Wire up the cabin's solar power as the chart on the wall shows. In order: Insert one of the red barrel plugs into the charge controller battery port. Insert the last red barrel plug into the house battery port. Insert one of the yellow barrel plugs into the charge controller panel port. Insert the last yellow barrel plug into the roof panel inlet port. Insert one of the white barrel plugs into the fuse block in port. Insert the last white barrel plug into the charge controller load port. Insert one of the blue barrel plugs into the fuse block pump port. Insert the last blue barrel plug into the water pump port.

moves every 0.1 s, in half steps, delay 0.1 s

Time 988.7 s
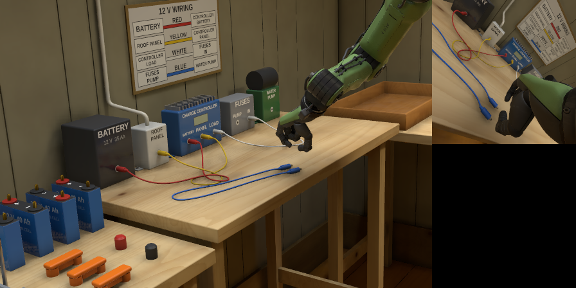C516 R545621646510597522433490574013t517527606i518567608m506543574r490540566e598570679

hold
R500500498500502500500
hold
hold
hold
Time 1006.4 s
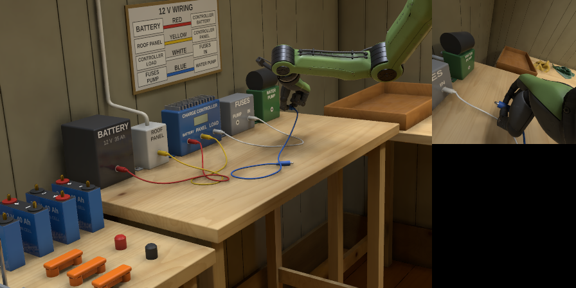C516 R547613730481595525572496569001t518535606i519556608m506545562r490543555e607574692

B548499480
B539499484
B524500491
hold
hold
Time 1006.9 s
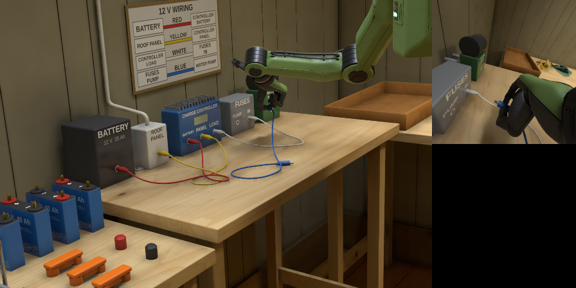C516 R533614736484595526576495565001t519535605i519556608m506545562r490543555e595574694

hold
hold
hold
hold
hold
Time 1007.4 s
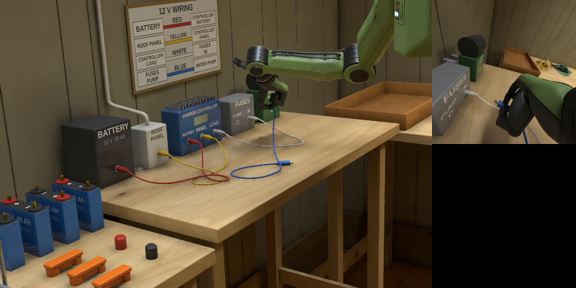C516 R534614736484595526576495565001t519535605i519556608m506545562r490543555e595574694

hold
hold
hold
R490516504497496500500
R479534510494492503500
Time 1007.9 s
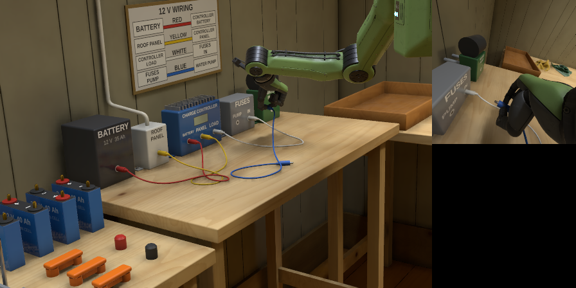C516 R534614736483595526575495566001t519535605i519556608m506545562r490543555e595574693

R463548520490486504500
R452556528490482504500t501513493
R449548534489484506500
R451534535492488506500t502516492i503485491
R460520528493494507500t502518490i503483489
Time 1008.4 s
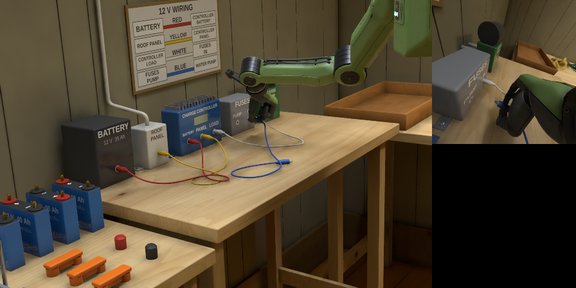C516 R523627742477596514566504575001t519535605i519556608m506545562r490543555e585574690

R473510518496498504500t502521487i504481486
R486504509497498503500t503523485i505479484
Rt502519488i504482487
Rt502515492i503486491m500500499r500501499
Rt501511494i502489493
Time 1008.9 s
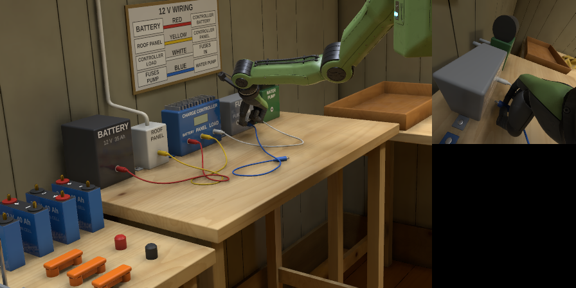C516 R518629746474596511564509576001t519535605i519556608m506545562r490543555e581572689

hold
Rm500500501r500499501
R499498501501496501500
R496498504503490500500
R493498507503486500500
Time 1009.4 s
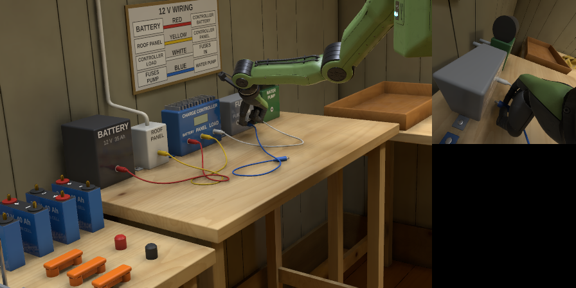C516 R517629746474596511563508577001t519535605i519557608m506545562r490543555e582572690

R494500506503486500500
R494500506501488499500
R492500506500492500500
R489498506
R490500504499498501500
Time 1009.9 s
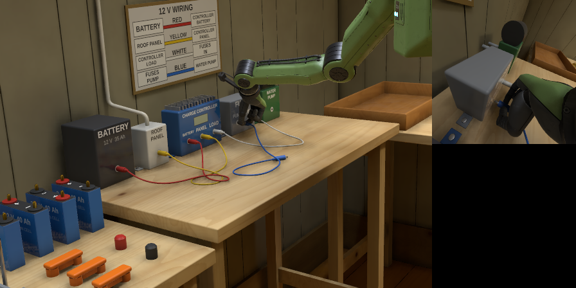C516 R515629748473596509555507583001t519535605i519557608m506545562r490543556e581572690

R490500504
R487498504499500501500
R487496504t502514493i503486492
R490498504499500501500t502517491i503483490
Rt503519489i504481487
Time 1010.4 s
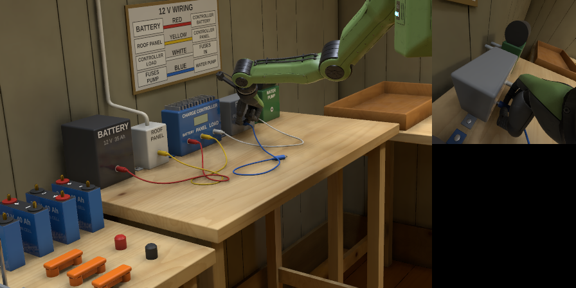C516 R514629748472596508554509583001t518535605i518557608m506545562r490543556e579571690

R493498501t504521487i505479485
Rt504523485i505477483
R489498503t504524484i505476482
R482496507497500503500
R475494509i506476482
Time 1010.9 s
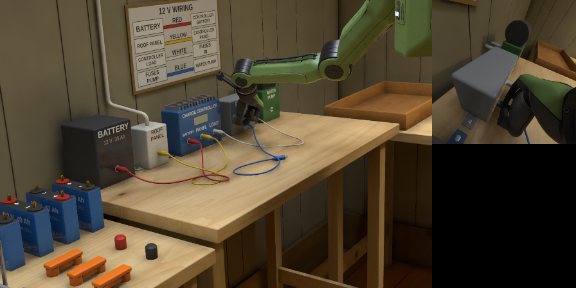C516 R513629749472596507555510583000t518536605i519557608m506545562r490543556e578570690

R472494509496498504500
R473494507
hold
R479496504
R486498503501498501500
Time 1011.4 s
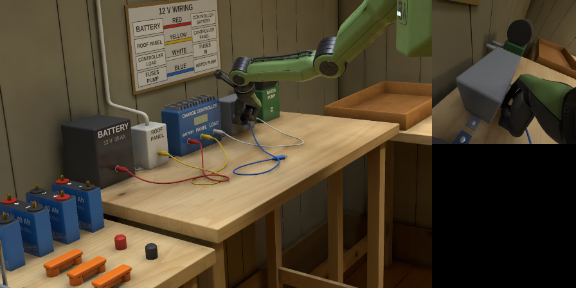C516 R512629749471596506555512582000t516536605i518558608m506545562r490543556e575569689

R494500503503496500500
R500500500504496499500
R503502500
hold
R500500500500500500500
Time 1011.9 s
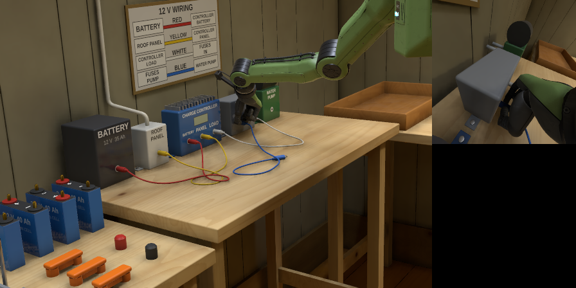C516 R512629749471596508554510583000t517536605i518557608m506545562r490543556e578570690

hold
R500502500
Rt502513493i503486492
Rt500501500i500499500
Rt500499500i500501500
R500502500t500497500i500502499
Rt500496500i500503499
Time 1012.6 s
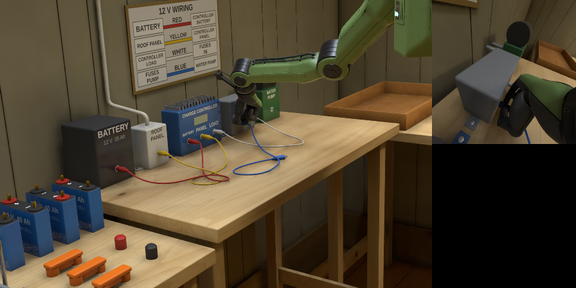C516 R513629749471595508554509583003t517534606i518559608m506545562r490543556e578570690

Rt500493500i499507499m500499503r500499502
Rt500493501m500499506r500498506
Rt500498501m500500506r500497507
R504488496501500499500t500500501m500500506r500498506
R513468493504502496500m500500505r500500504
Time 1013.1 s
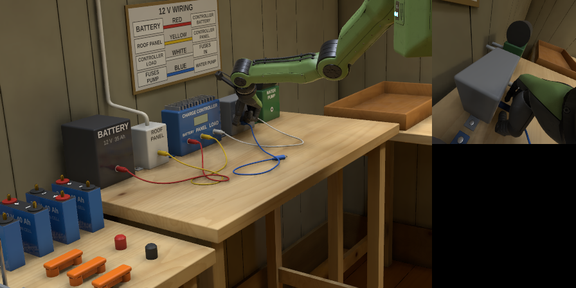C516 R513628749472596508554509583013t517527607i517566607m506544569r490540563e579571690

R535456482508498489500m500499504r500500503
R562456463511492480500m500499503
R586468447511482469500r500500501
R599484437507472459500m500500501
R604496435503464452500
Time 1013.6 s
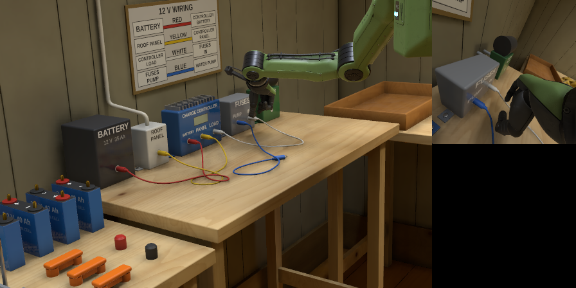C516 R531619739492599515544490589012t517527607i517566608m506543574r490540566e597574695

R604504435498460448500
R602506437496460451500
R597508439496466456500
R582508449496476467500
R559508460496486479500
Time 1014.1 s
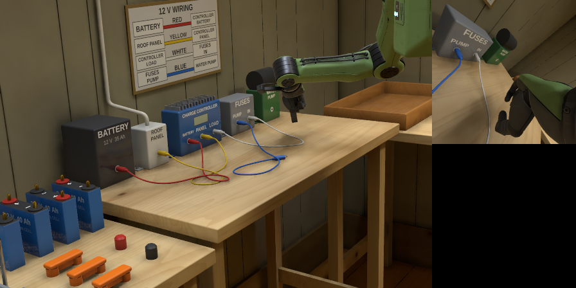C516 R558620723526595516507482598013t517527607i517566608m506543574r490540566e618573697

R537506474497492489500
hold
hold
R499500499499500499500
hold
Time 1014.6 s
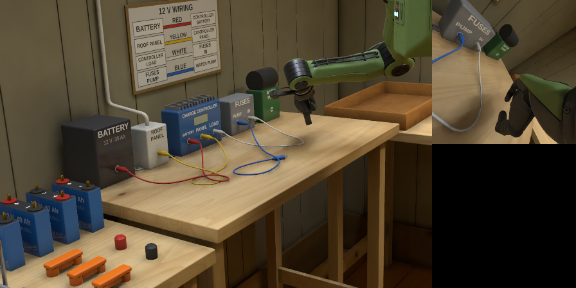C516 R563621720530594516503483598013t517527607i517566608m506543574r490540566e622572697

hold
hold
B499500501
B490500505
B475500514
R506498500 B460499524
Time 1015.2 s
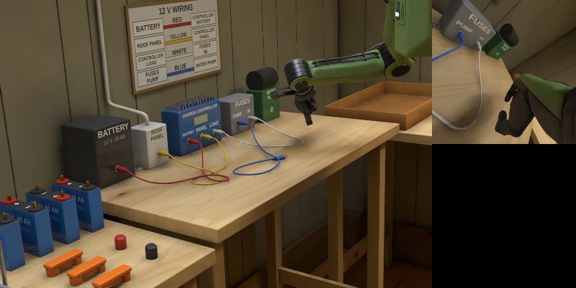C516 R565621719531594516502483599013t517527607i517566608m506543574r490540566e625572697

B452498531
B451498530
B458499524
B471499516
B488499509
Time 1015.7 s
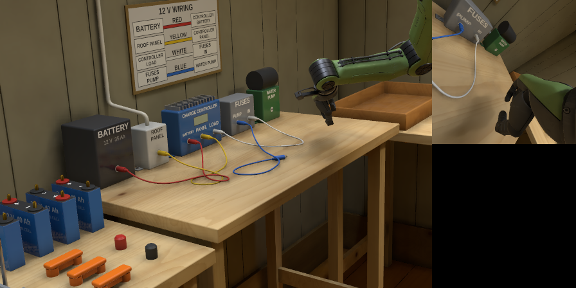C516 R578621713528594519493483598013t517527607i517566608m506543574r490540566e638572696

B499499511
B502499523
B501499541
R502498499 B500499555
R500498497 B500499564
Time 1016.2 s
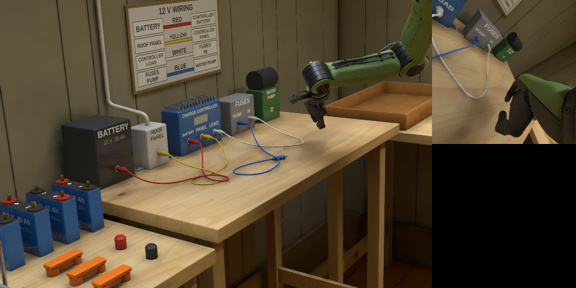C516 R564621703526594522481483597013t517527607i517566608m506543574r490540566e626572694

B499500567
B500500565
B500500558
B500500546
B500500530
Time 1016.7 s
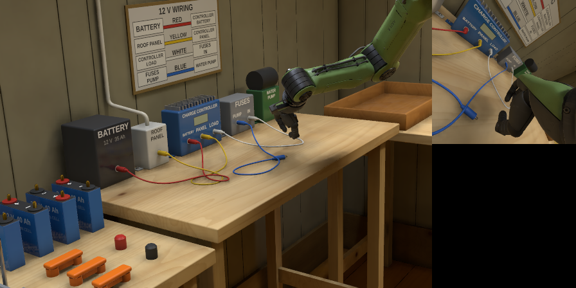C516 R542621680521594527460483590013t517527607i517566608m506543574r490540566e605572684

R503500501 B500500513
R503500503
hold
hold
hold
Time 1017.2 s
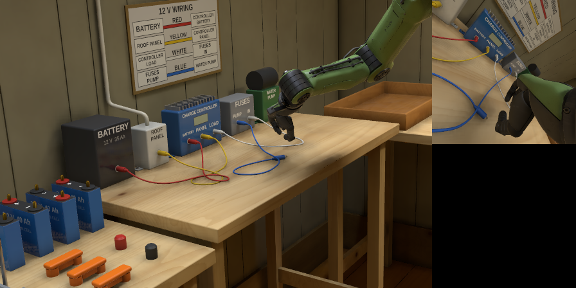C516 R540621678520594528458483589013t517527607i517566608m506543574r490540566e603572683

hold
R492524496495504497500
R485548492490508495500
R482560491489510491500
R483560493489510493500
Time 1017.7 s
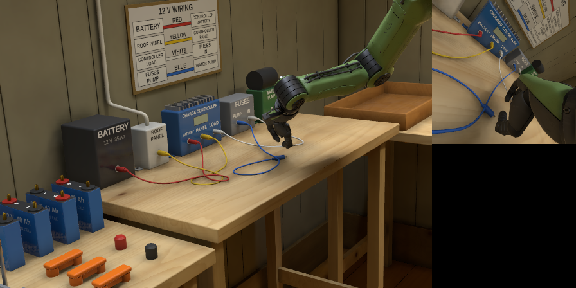C516 R538629676525595521462490592013t517527607i517566608m506543574r490540566e601577678

R490550495491506497500
R497534499
R500516500498500501500
hold
R502502499500500500500
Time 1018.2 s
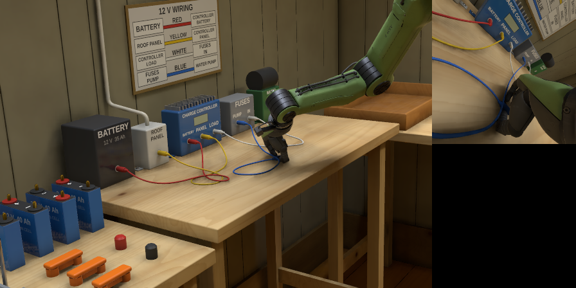C516 R537637675527595516464495593012t516528606i517566608m506543574r490540566e600580674

Rt501503500i500496500
Rt501504500
Ri500495501
Ri500495501
Rt501502501i501495500
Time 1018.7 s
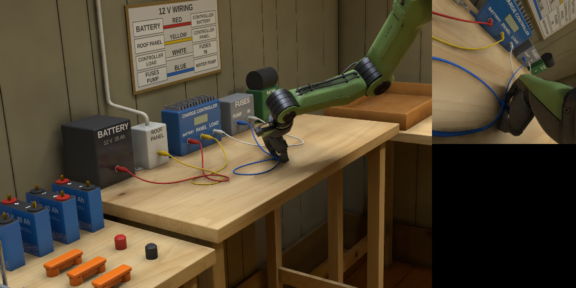C516 R537637675527595516464495593005t517532606i518562608m506543574r490540566e600580674

Ri501495500
Rt500502500i500495500
Rt501503498i501496498
Rt502513493i503487492m500500497r500500497
Rt503522486i505480485
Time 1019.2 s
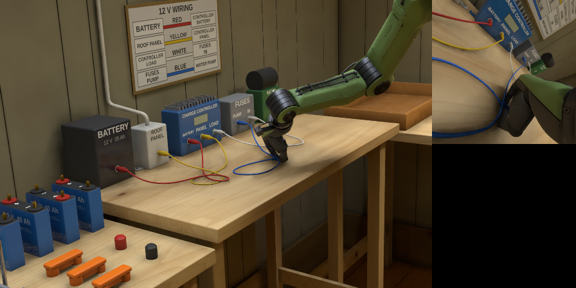C516 R537637675527595516464495593001t518534605i518558607m506543573r490540565e601580674

Rt503523485i505478484m500500497r500500497
Rt503524485i505477483m500500497r500500497
Rt503520489i505480487m500500497
Rt502519489i504480487m500500497r500500497
Rt503521487i505478485m500500497r500501497
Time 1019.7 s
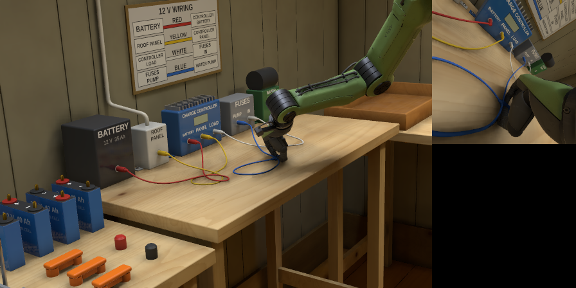C516 R537637675527595516464495593000t518536605i518558607m507543568r490540560e601580674

R501498502t503523484i505476482m500500497
R498484501502494499500t503523485m500500497r500501498
R495470497502484499500t503522486i505478483m500500497r500501498
R489472493501474502500t503518490i504481487m500500497r500501498
R485482492499466503500t502514493i503485490m500501497r500501498
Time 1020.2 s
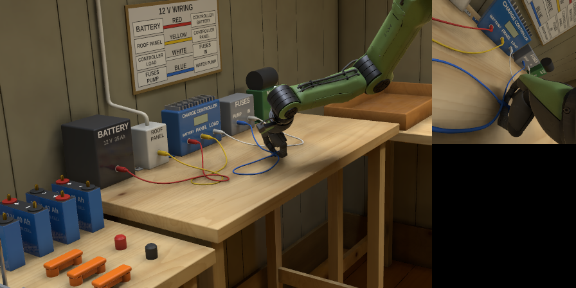C516 R536633675525595519457494590000t517536605i519557608m507543564r490542557e601579675

R484492490498458501500t501510495i502488493
R484496490498456501500t502512495i503487493m500502499r500501499
R484498490500454500500t502512494m500501500
R484500490500452500500
R484500490502450499500
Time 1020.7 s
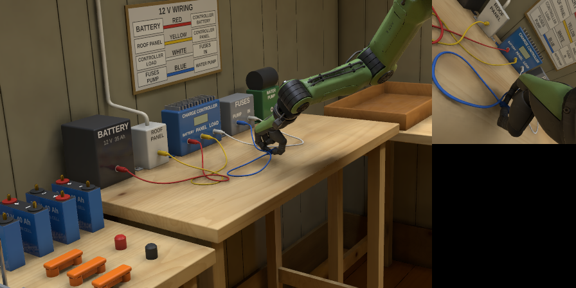C516 R531631673515595527422494563001t518535606i518557608m507545561r490543555e605573684

R485502492502448499500
R483502493504444501500
R484502495504442501500t502514493i503486491m500500501r500500501
R484504495506440500500t502513494i503487492
R482504497508438499500t502514493i503486491
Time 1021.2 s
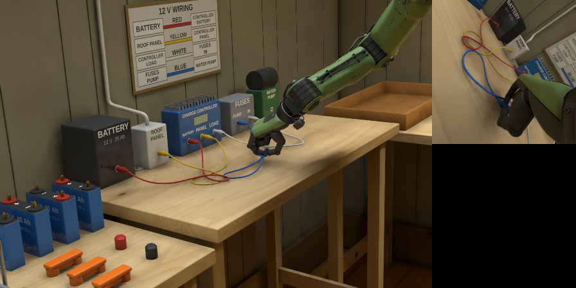C516 R526632672498594535401493515001t518535606i518557608m507545562r490543556e608563693

R482504502510438499500t502517491i504483489
R480504504511438501500t502519489i504481487
R480504504509436501500t503521487i505479485
R479506507509436501500t503523485i505477483
R478506511509440503500t504525483i506475481
